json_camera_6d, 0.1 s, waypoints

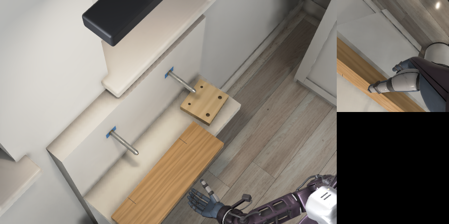R 89 252 1594, -76 -64 9, -14 30 94, 57, tips 42 15 105, 18 87 105, 4 84 104, -11 82 100, -25 75 88. Base. Camera 1569, 0 -42 -91
{"arm": {"position": [0.089, 0.252, 1.594], "rotation": [0.634, -0.703, 0.321, -0.143, 0.302, 0.943], "gripper": 0.057, "thumb": [0.042, 0.015, 0.105], "index": [0.018, 0.087, 0.105], "middle": [0.004, 0.084, 0.104], "ring": [-0.011, 0.082, 0.100], "little": [-0.025, 0.075, 0.088]}, "base": [0.000, 0.000, 0.000]}

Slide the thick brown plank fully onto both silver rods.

{"arm": {"position": [0.089, 0.252, 1.593], "rotation": [0.635, -0.699, 0.330, -0.147, 0.310, 0.939], "gripper": 0.081, "thumb": [0.014, -0.011, 0.103], "index": [0.018, 0.089, 0.104], "middle": [0.003, 0.090, 0.105], "ring": [-0.010, 0.088, 0.102], "little": [-0.024, 0.087, 0.086]}, "base": [0.000, 0.000, 0.000]}
